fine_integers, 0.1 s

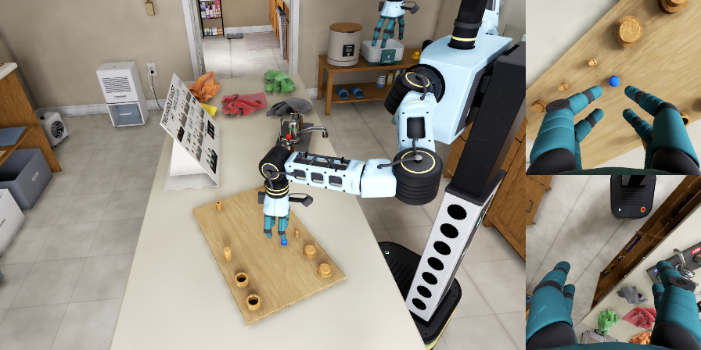R 363 -192 369, 0 0 -100, 0 100 0, 112, tips 19 -66 131, 19 66 131, -19 66 131, -19 -66 131. L 206 585 66, 0 0 -100, -55 83 0, 29, tips 19 22 131, 19 -22 131, -19 -22 131, -19 22 131. Base. Camera -259 1073 767, 58 -55 -61, -71 -70 -4
36278,-19210,36855,5,-31400,-9,11170,1858,-6587,13115,1857,6572,13121,-1857,6572,13120,-1857,-6572,13121,20567,58478,6611,9034,-30078,-15,2856,1896,2250,13142,1857,-2226,13118,-1857,-2208,13106,-1857,2177,13117,0,0,0

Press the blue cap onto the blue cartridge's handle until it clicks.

36265,-19218,36860,5,-31401,-10,11170,1858,-6583,13116,1857,6567,13122,-1857,6567,13122,-1857,-6567,13122,20551,58549,5482,9099,-30053,-11,2839,1897,2253,13138,1857,-2235,13113,-1857,-2129,13095,-1857,2185,13112,4,-2,-2
